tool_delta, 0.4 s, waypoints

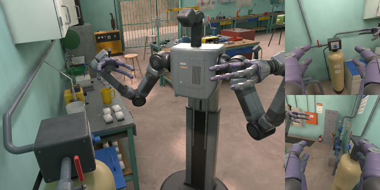R -166 320 1040, 37 13 -92, -91 -16 -39, 151, tips 22 -87 176, 22 87 176, -22 87 176, -22 -87 176. L 288 281 757, -98 8 -18, -17 13 98, 133, tips 22 76 176, 22 -76 176, -22 -76 176, -22 76 176. Camera 1749, -3 40 92, 100 8 0

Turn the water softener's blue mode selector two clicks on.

R500500500 L476502588502500472475t500490500i500518500m500518500r500482500
